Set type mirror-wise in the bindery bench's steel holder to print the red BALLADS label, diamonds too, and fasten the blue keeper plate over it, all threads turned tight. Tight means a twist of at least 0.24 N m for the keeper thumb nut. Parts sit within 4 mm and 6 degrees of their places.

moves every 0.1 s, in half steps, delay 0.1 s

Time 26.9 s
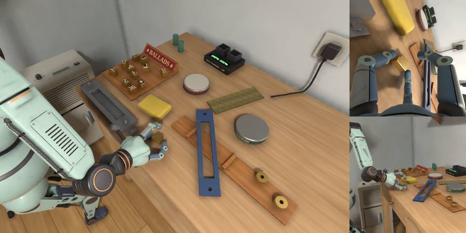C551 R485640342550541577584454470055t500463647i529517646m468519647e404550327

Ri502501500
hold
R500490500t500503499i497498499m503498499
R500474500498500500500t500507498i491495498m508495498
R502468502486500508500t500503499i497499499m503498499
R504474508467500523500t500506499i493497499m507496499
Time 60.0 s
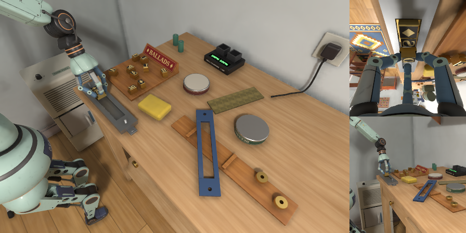C551 R427635389531590470593477528023t500478646i521514647m490506642e357523363

R496516504
R498516502
R496512504
R496508504
R496504504
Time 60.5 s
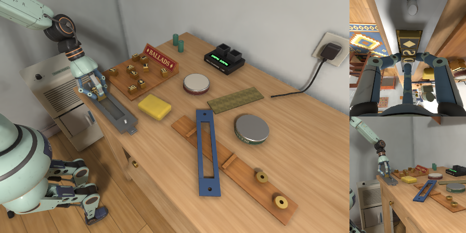C551 R426639390532590470593477530022t500478646i520513646m490506642e358524365

hold
R498500502
hold
Rt500506498i493492496
Rt500502499i498497499
Rt500499500i501500500m499501500
Rt500497500i503501500m497502500
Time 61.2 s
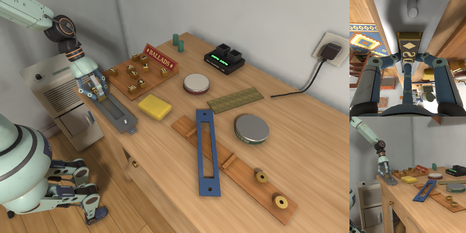C551 R426639390532590470593477530023t500478647i519514646m490506642e358524365

Rt500495500i504502500m495503501
hold
hold
Rt500496501i500499500
Rt500496501i500499500
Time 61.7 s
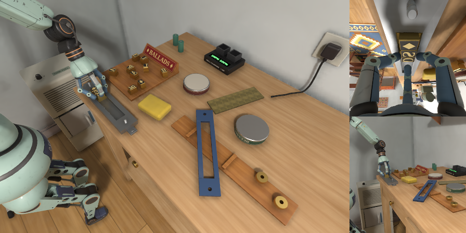C551 R426639391532590470593477530031t500474646i523517647m485508642e358524365

hold
R500498500t500496501
R500486500t500496501
R500470502500496500500
R502460510500482506500t500501500m496503502
R505458524500464514500i501499500m493504503
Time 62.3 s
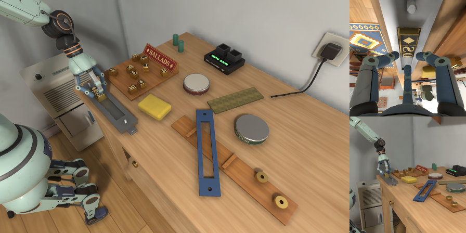C551 R426635391532590471592477533034t500470647i523516647m485509643e356523363

R507466536503446518500m493504503
R507476544503432522500i501499500m494503502
R508480548503424520500
R510482550505422516500
R510486550506422512500
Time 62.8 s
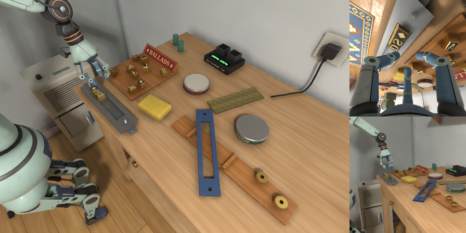C551 R427627403527596491561490579039t500472647i524514647m477513646e353522360

R510492548508420508500m499501501
R508496548510420504500
R508500550510418500500
R510504550510420494500
R510508548512422492500
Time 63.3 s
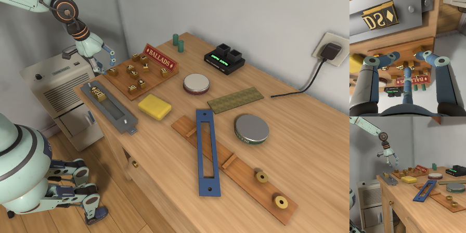C551 R429626418519597517491484598041t500472647i524514647m476514647e355523361

R507508544514428490500
R507510542514434488500
R505512534512444486500
R505516526510458488500
R503520516506474492500
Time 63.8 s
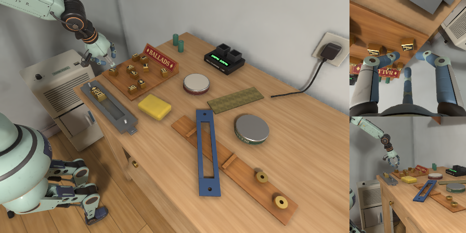C551 R431629429512592538436479573041t500472647i524514647m476514647e361524364

R500522506502488496500
R498514502
hold
hold
hold
hold
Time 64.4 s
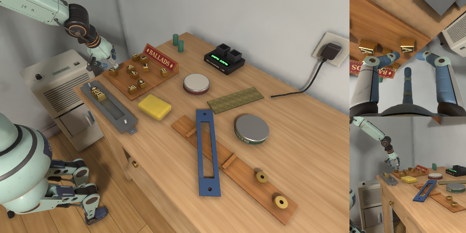C551 R431632431511591540429479567041t500472647i524514647m476514647e364525366

R502508500
R502518498502498500500
R500522498
R500522500
R500520500
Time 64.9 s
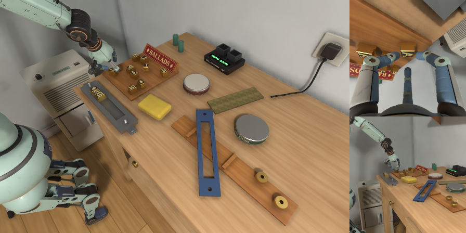C551 R431636431511590541429478567041t500472647i524514647m476514647e365526367

R500516500
R500508500
hold
hold
Rt500506500i496497500m505497500
hold
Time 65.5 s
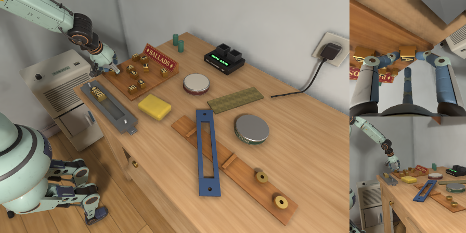C551 R431638431511590541429478567040t500472647i524514647m476514647e367527368

Rt500506500i496497500m505497500
Rt500502499i498499499m502499499
Rt500504498i494496498m505497498
Rt500508496i490493495m508495495
Rt500509496i488492494m509494495
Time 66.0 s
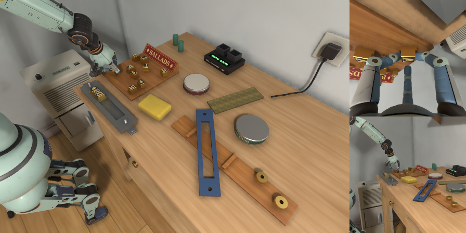C551 R431638431511590541429478567030t500477647i521514647m482510646e367527368

R500500500
Ri489489495m504498499
hold
hold
Ri491488494
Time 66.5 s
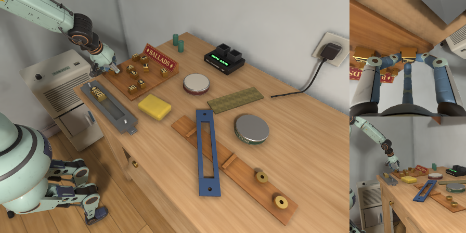C551 R431639431511590541429478567022t500478646i519515647m491505642e367527368

hold
R500492500
R500478500
R500460496498504502500
R500446490496512504500t500507498i491487494
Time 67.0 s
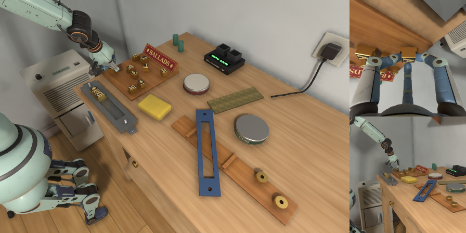C551 R431635431511591541429478567022t500478646i520515647m491505642e366526367

R499452478494528508500
R499472464490548512500
R500484454486562514500
R500488450486570514500
R500490446486574512500
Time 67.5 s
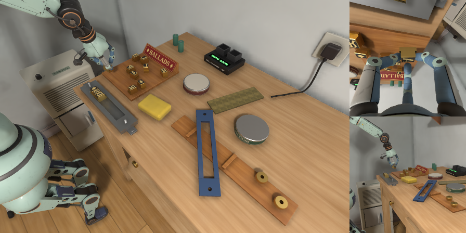C551 R431626421516595527463480591023t500477646i520514647m491505642e358524363

R500494446488574508500
R500496446488578504500
R500500446488578502500
R500502446490576498500
R500506446492576492500
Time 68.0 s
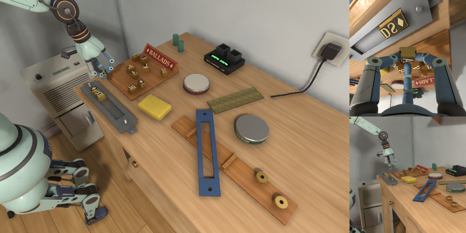C551 R432625405522598503534490594023t500477646i520514647m491505642e355523361

R498508446492576488500
R498510446494576486500
R500510448493572484500
R500510454495564482500
R501516462495554482500
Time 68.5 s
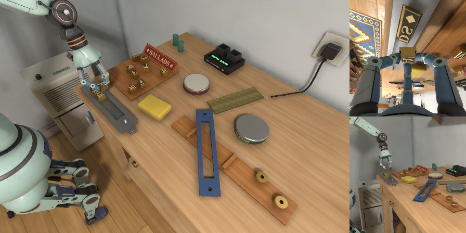C551 R432628390527594479585487552023t500477646i520514647m491505642e354522360

R499524470498542486500i490487493
R499530480500528490500
R500526492500514494500
R498518498
hold
